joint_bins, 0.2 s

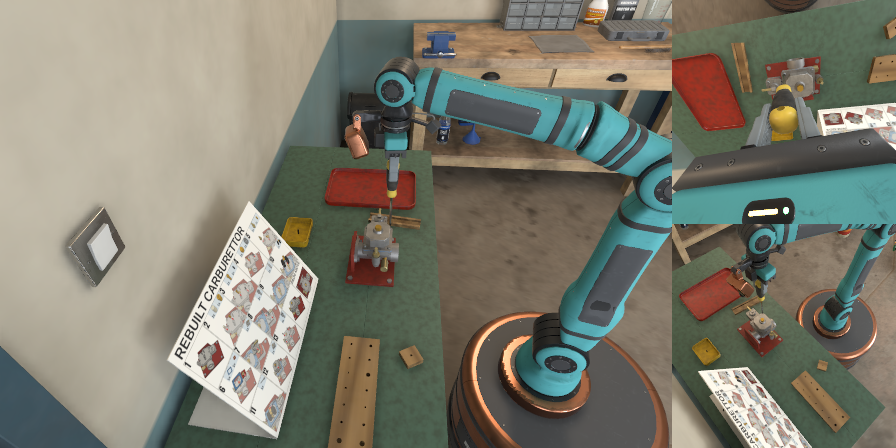R joints -4 -7 89 0 98 -18, 575 32 289, 0 0 -100, -36 93 0, 31. Camera 338 846 871, 33 -67 -66, -91 -41 -4

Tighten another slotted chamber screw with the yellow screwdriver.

128 128 129 128 127 128 50
